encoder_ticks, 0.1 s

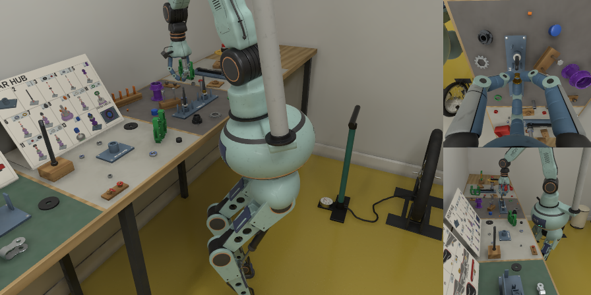R joints 57 8 127 11 41 0, 187 -301 958, 0 0 -100, 42 -91 -1, 12, tips 0 -14 146, 12 7 146, -12 7 147. Torso joints 250. Base. Camera 106 1101 1428, -4 -86 -50, -100 7 -4
2693,2138,3491,2178,2517,2052,12,0,-14,146,12,7,146,-12,7,147,250,0,0,2048

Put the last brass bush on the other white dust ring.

2688,2163,3504,2187,2478,2045,0,0,-6,142,3,2,141,-1,1,142,250,0,0,2048
